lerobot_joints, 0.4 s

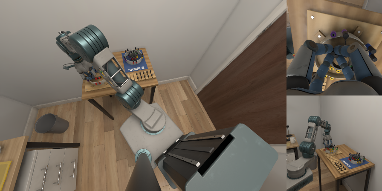R joints -15 -3 26 94 1 61 74, 609 168 60, -1 -1 -100, 55 -84 0, 18, tips 0 -17 156, 11 0 157, 0 20 156, -12 0 157. Torso joints 511. Base. Camera -9 126 651, 37 -27 -89, -59 -81 0
{"j1.pos": -15.2, "j2.pos": -2.9, "j3.pos": 25.6, "j4.pos": 94.0, "j5.pos": 0.7, "j6.pos": 61.3, "j7.pos": 74.3, "grip.pos": 11, "thumb_x.pos": 0.0, "thumb_y.pos": -17.3, "thumb_z.pos": 156.0, "index_x.pos": 11.5, "index_y.pos": 0.0, "index_z.pos": 156.6, "middle_x.pos": 0.0, "middle_y.pos": 19.7, "middle_z.pos": 156.4, "ring_x.pos": -11.6, "ring_y.pos": 0.0, "ring_z.pos": 156.6, "t1.pos": 511.1, "forward.pos": 0.0, "left.pos": 0.0, "turn_left.pos": 0.0}

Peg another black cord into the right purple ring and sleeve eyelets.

{"j1.pos": -15.3, "j2.pos": -2.8, "j3.pos": 25.5, "j4.pos": 93.9, "j5.pos": 0.8, "j6.pos": 61.5, "j7.pos": 74.4, "grip.pos": 3, "thumb_x.pos": 0.0, "thumb_y.pos": -14.0, "thumb_z.pos": 155.0, "index_x.pos": 5.5, "index_y.pos": 0.0, "index_z.pos": 153.4, "middle_x.pos": 0.0, "middle_y.pos": 14.1, "middle_z.pos": 153.7, "ring_x.pos": -5.7, "ring_y.pos": 0.0, "ring_z.pos": 153.4, "t1.pos": 511.4, "forward.pos": 0.0, "left.pos": 0.0, "turn_left.pos": 0.0}
